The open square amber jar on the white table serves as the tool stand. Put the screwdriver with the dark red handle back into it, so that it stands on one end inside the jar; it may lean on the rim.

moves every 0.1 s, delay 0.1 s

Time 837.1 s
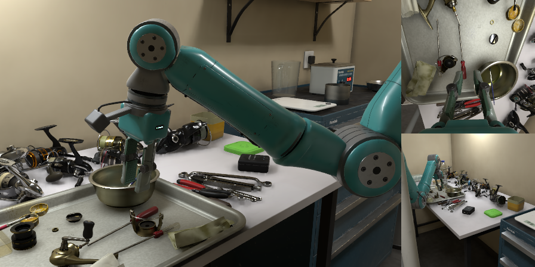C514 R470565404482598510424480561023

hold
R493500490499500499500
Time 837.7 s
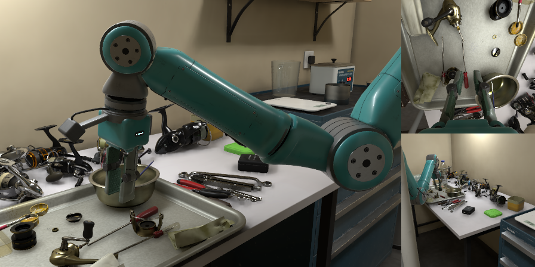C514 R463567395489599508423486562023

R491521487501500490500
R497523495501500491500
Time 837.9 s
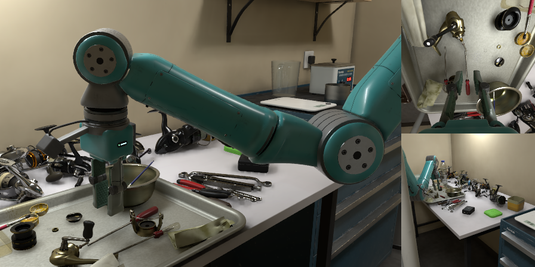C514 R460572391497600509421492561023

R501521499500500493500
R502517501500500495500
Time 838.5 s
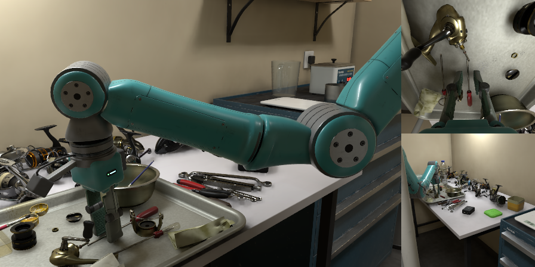C514 R460582390507599509421500561023

R501498500
R501498500499500501500
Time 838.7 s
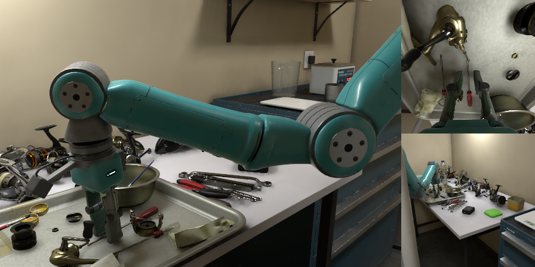C514 R460582390507599509421500561023

R501499500497499503500
R502500501494499504500
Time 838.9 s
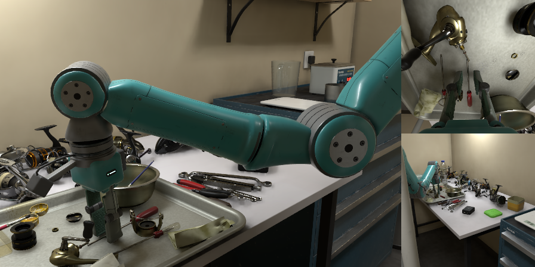C514 R460582390506599508421500561023

R502500501495500503500
hold
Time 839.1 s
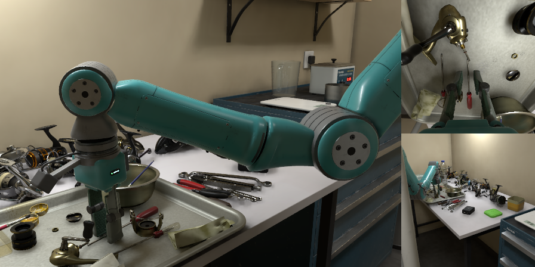C514 R460582391503600504421500561023

hold
R501499500500500500477
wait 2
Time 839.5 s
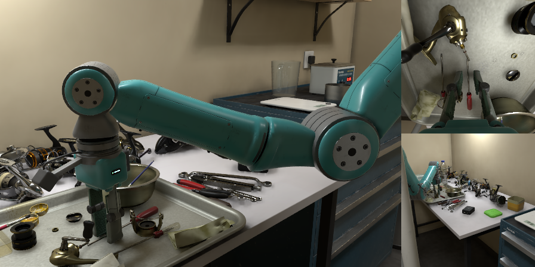C514 R460582391503600503421500561023

hold
hold
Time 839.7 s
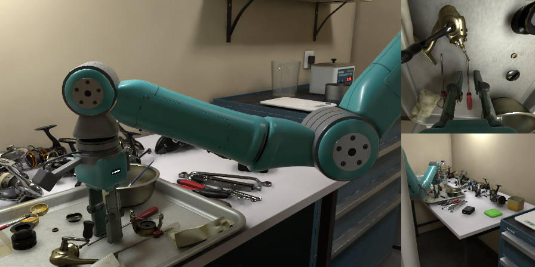C514 R460582391503600503421500561022

hold
hold
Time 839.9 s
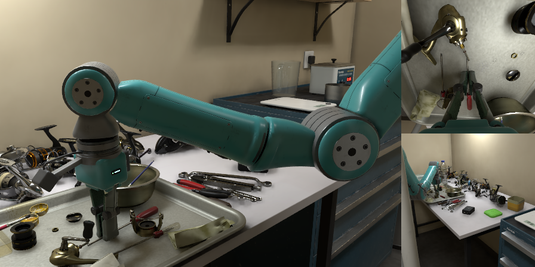C514 R460582391503600503421500561002

hold
hold
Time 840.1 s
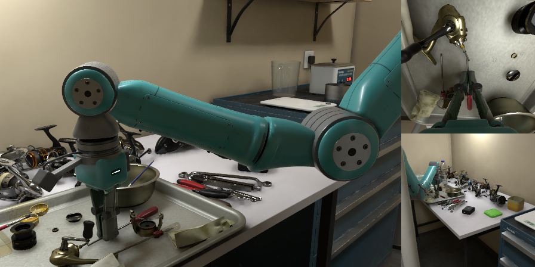C514 R460582391503600503421500561002

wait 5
R503492501500500501500
R504484503500500502500
R504475504500500505500
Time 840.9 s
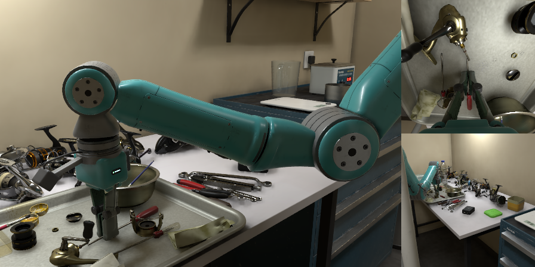C514 R460581391502600503421500561002

R505467504499500508500
R507461506497500511500
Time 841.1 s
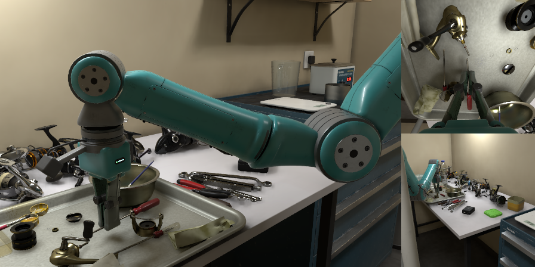C514 R461576392499600503421497561002

R507458508495499513500
R509458510493499513500
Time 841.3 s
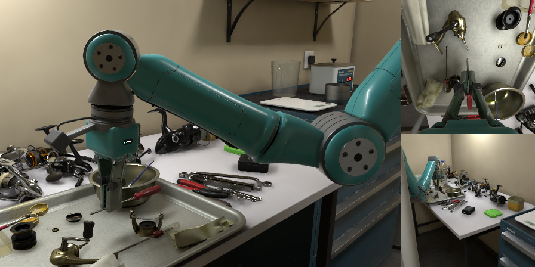C514 R462568393490600501421492561002

R510460511491499513500
R508469509492498510500
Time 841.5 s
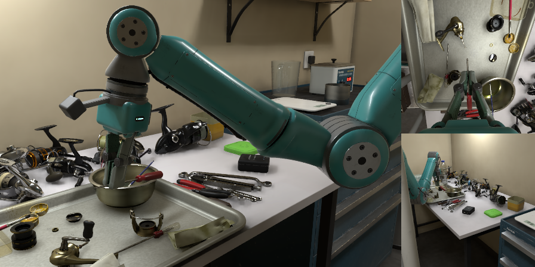C514 R464559395480598496422487561002

R506478506495499507500
R503488503498500503500
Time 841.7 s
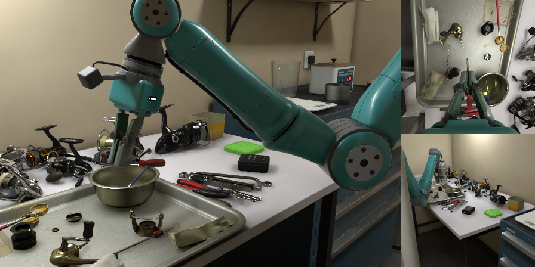C514 R465552397472595489422484561002

R502495501499500501500
hold
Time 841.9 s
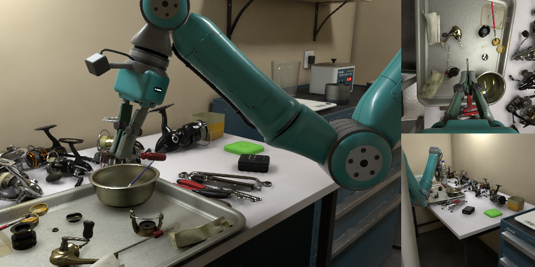C514 R466549398469594488423483561002

hold
R503497512500503502500
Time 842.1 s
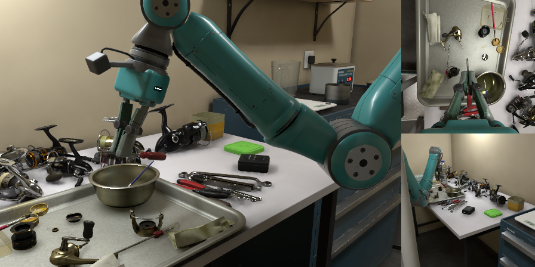C514 R466549398469594487423483561002

R506494526499506505500
R509491538497510507500
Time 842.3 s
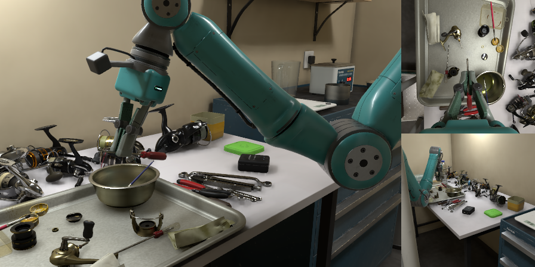C514 R466549400468594488424482562002

R511490545497512508500
R512490550497513508500
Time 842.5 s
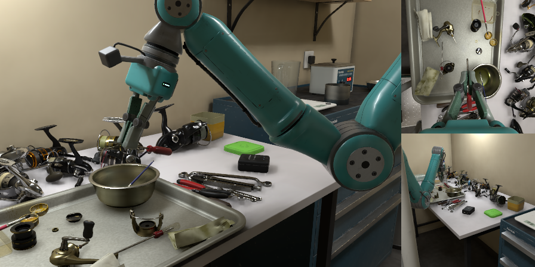C514 R468547408462592488429480568002

R513489551497514509500
R514489551498514509500
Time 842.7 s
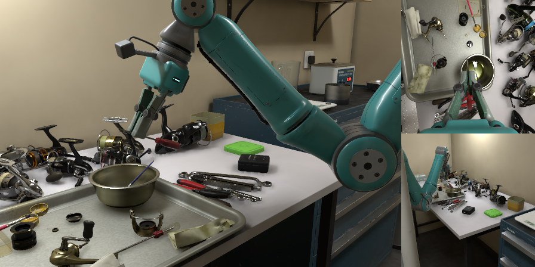C514 R471546419456589490438478575002

R515489551498513508500
R515489551498513508500
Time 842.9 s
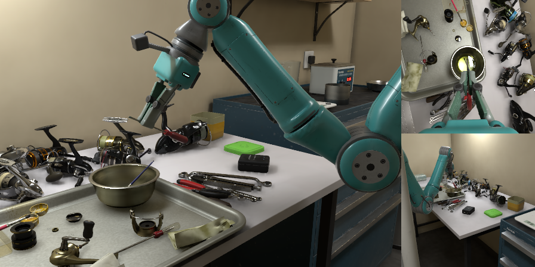C514 R474543430449586493448475581002

R515490551498513509500
R516490550497513509500
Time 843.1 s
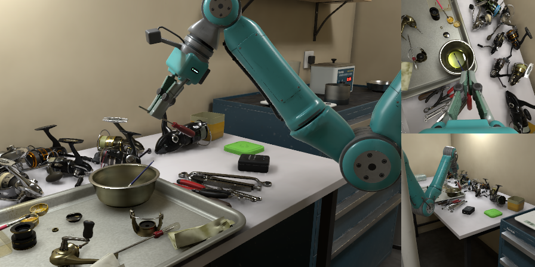C514 R477541441443582496457474587002

R517489551497514509500
R517490551498514508500
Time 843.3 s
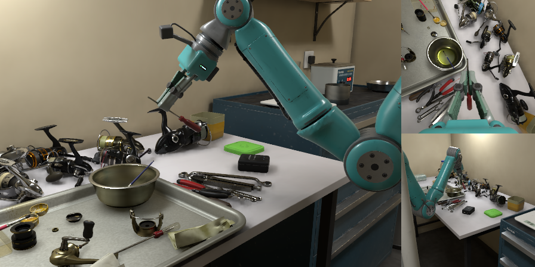C514 R480539452437578500468474591002

R517490550498513508500
R517491550498513508500
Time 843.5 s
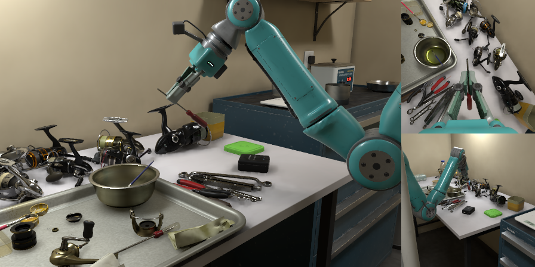C514 R484537464433574506479474594002

R518491550497513509500
R518492551497513509500
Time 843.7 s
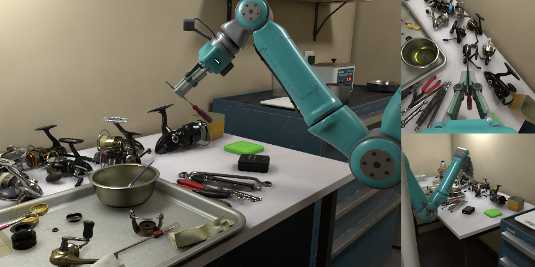C514 R488535475429570511489475596002

R517492551498513508500
R517492551498514508500
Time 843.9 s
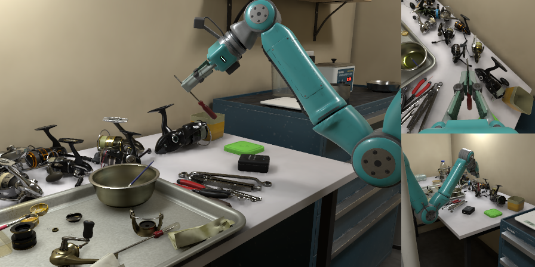C514 R492534486426565516500477597002

R517493551498514509500
R516494551498513509500
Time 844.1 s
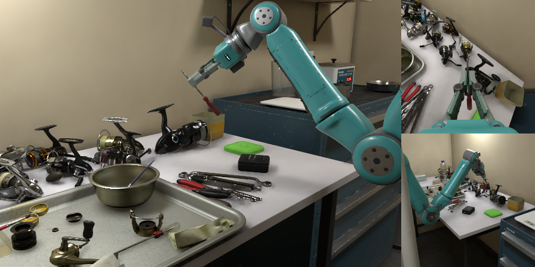C514 R495532497424561522512479597002

R514494551497513508500
R512495552497513508500
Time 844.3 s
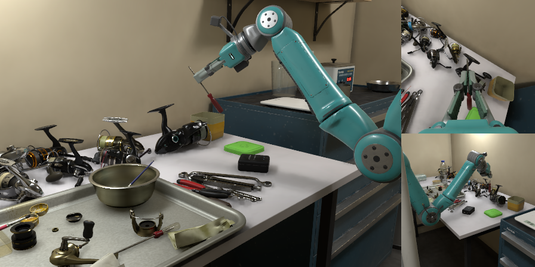C514 R499531509423556528522482596002

R509497553498514508500
R503500553498513508500
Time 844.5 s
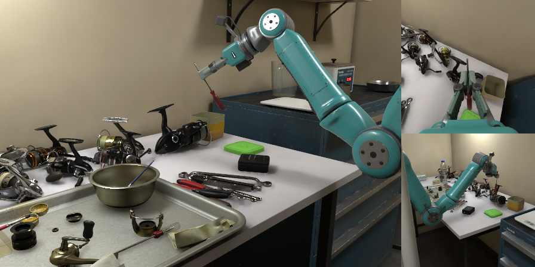C514 R502530520422553534532487594002

R498502552498513508500
R493503551498512508500
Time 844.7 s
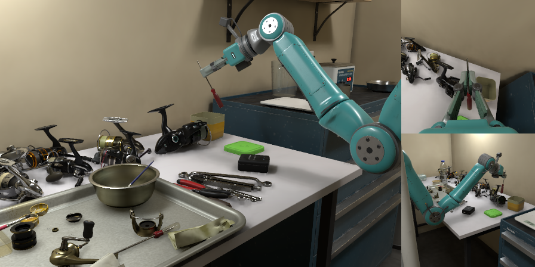C514 R503531532423549541542490590002

R490504547498511507500
R490504537499509505500
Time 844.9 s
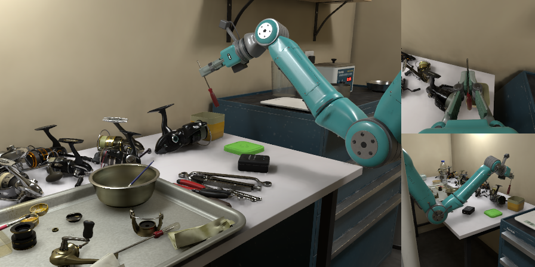C514 R501532544424545547550495586002

R493502525499506504500
R496501512
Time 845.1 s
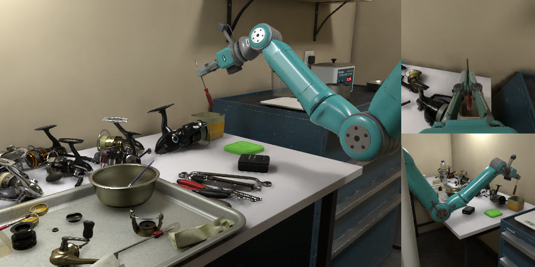C514 R499533553426542552556498583002

R498499503500501501500
hold
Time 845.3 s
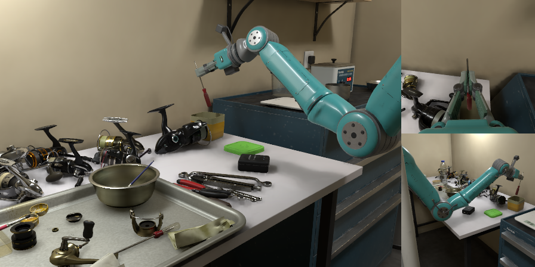C514 R498533556426541553558500581002

hold
hold
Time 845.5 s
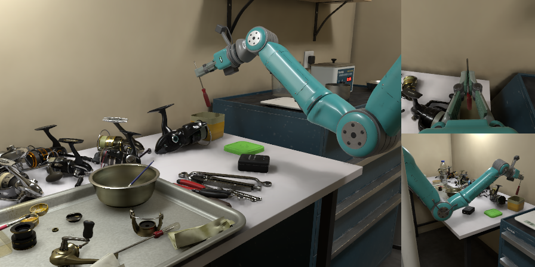C514 R498533556426541553559500581002

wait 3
R500498499
hold
R500499499
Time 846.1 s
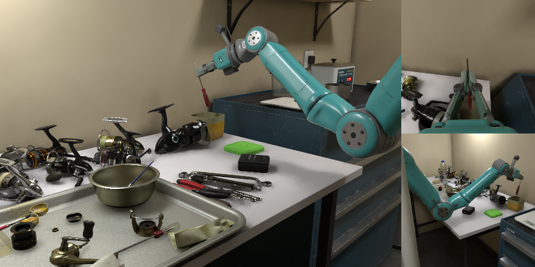C514 R498533556426541553558500581002

hold
R500506499
R499519500
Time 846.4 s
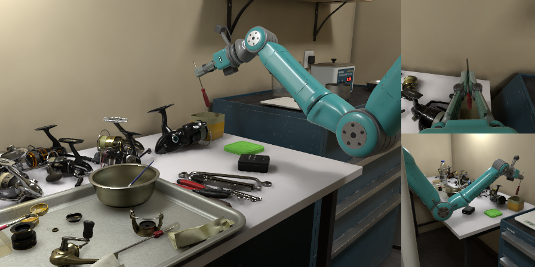C514 R498533556426541553558500581002

R497530501
R497536502
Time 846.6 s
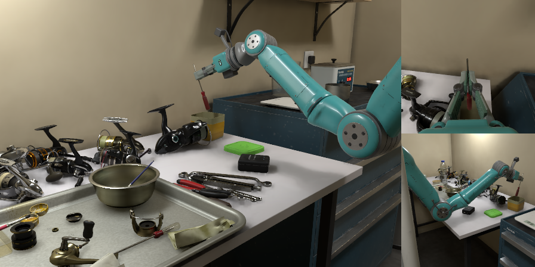C514 R497537556426541553558500581002

R497536502
R498530501
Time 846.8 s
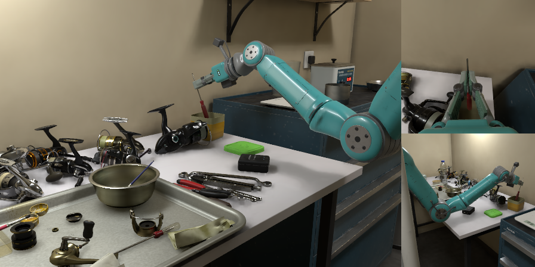C514 R497545557426541553558500581002

R498523501
R499517500
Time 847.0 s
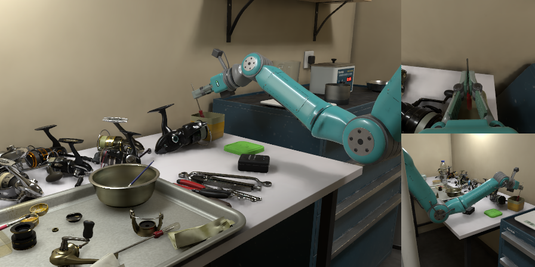C514 R496553557426541553558500581002

R500510500
hold
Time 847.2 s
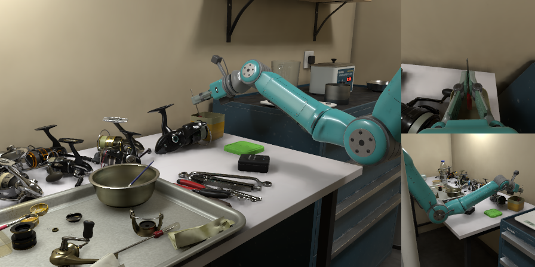C514 R495557557426541553558500581002

R501501499
R501501499
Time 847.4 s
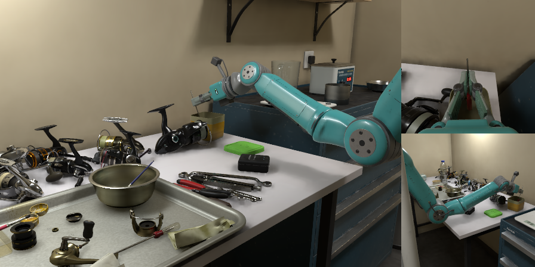C514 R495557557426541553558500581002

hold
R501501499500500499518
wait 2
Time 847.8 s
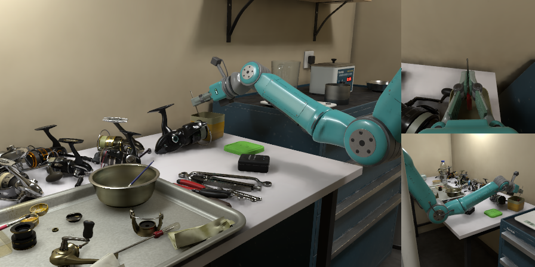C514 R495557557426541553558500581002

hold
hold
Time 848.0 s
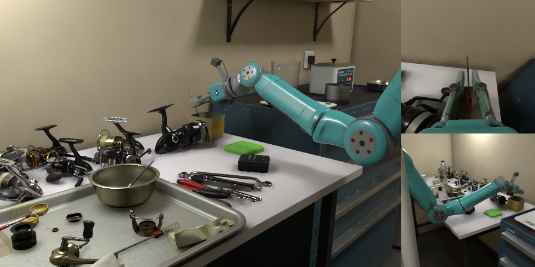C514 R495558557426541553558499581023

hold
R504496497
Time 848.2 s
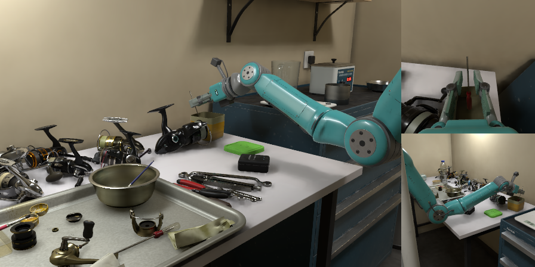C514 R495558557426541553558499581024

R511491492
R519484487500500501540
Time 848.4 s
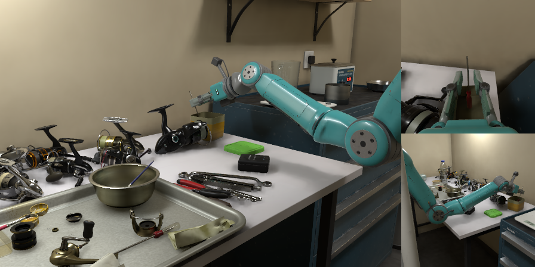C514 R497557557426541553558499581024

R525477482500500500540
R527472481500500500540
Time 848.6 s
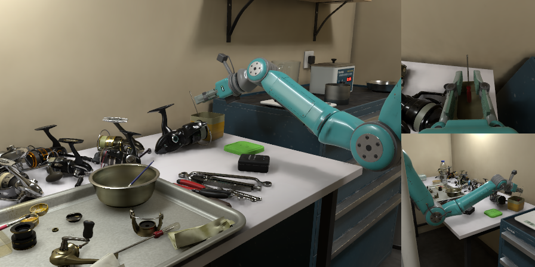C514 R501554553426541553559500581024

R525468482500500500540
R521471485500500500540
